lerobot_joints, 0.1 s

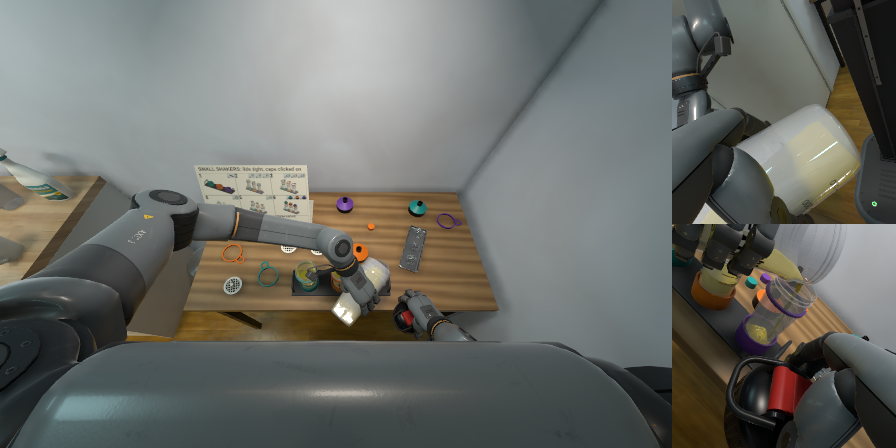R joints -46 38 -30 115 -24 -25 44, 248 -231 911, 0 -1 -100, 98 20 0, 92, tips 17 -13 121, 28 95 125, 6 95 125, -16 86 122. L joints 58 30 -100 86 -71 44 95, 279 -56 967, -3 3 -100, 69 72 0, 51, tips 20 -9 122, 27 -81 124, 6 -72 127, -15 -77 120. Torso joints 916. Base. Head 0 58. Camera 119 0 1656, 53 0 -85, 0 -100 0
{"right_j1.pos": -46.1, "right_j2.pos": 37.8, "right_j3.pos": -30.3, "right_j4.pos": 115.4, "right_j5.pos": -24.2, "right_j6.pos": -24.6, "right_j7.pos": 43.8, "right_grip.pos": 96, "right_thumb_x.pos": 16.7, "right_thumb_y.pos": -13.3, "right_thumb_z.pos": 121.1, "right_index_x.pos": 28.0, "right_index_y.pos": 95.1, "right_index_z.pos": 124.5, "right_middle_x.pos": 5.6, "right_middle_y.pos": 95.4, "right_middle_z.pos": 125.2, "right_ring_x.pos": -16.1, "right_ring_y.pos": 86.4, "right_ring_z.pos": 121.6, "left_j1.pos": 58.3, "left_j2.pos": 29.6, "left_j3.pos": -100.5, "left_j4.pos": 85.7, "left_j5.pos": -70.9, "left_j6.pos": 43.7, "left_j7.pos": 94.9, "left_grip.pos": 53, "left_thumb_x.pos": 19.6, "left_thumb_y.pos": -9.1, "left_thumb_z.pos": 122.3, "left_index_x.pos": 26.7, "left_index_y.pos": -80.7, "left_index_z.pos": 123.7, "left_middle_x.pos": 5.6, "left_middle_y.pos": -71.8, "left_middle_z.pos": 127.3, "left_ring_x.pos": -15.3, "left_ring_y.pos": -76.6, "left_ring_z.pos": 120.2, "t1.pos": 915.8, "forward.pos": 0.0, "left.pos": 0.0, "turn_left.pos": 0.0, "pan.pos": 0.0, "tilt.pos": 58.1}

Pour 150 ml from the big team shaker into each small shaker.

{"right_j1.pos": -46.1, "right_j2.pos": 37.8, "right_j3.pos": -30.3, "right_j4.pos": 115.4, "right_j5.pos": -24.2, "right_j6.pos": -24.6, "right_j7.pos": 43.8, "right_grip.pos": 80, "right_thumb_x.pos": 17.5, "right_thumb_y.pos": 18.6, "right_thumb_z.pos": 124.1, "right_index_x.pos": 25.0, "right_index_y.pos": 59.9, "right_index_z.pos": 122.4, "right_middle_x.pos": 5.6, "right_middle_y.pos": 75.2, "right_middle_z.pos": 123.8, "right_ring_x.pos": -16.6, "right_ring_y.pos": 82.7, "right_ring_z.pos": 121.5, "left_j1.pos": 58.5, "left_j2.pos": 29.6, "left_j3.pos": -100.4, "left_j4.pos": 85.7, "left_j5.pos": -70.7, "left_j6.pos": 44.0, "left_j7.pos": 95.1, "left_grip.pos": 37, "left_thumb_x.pos": 20.4, "left_thumb_y.pos": -52.8, "left_thumb_z.pos": 112.4, "left_index_x.pos": 24.8, "left_index_y.pos": -61.8, "left_index_z.pos": 121.4, "left_middle_x.pos": 5.6, "left_middle_y.pos": -44.1, "left_middle_z.pos": 118.0, "left_ring_x.pos": -15.4, "left_ring_y.pos": -72.1, "left_ring_z.pos": 120.0, "t1.pos": 915.9, "forward.pos": 0.1, "left.pos": 0.0, "turn_left.pos": 0.0, "pan.pos": 0.0, "tilt.pos": 58.1}
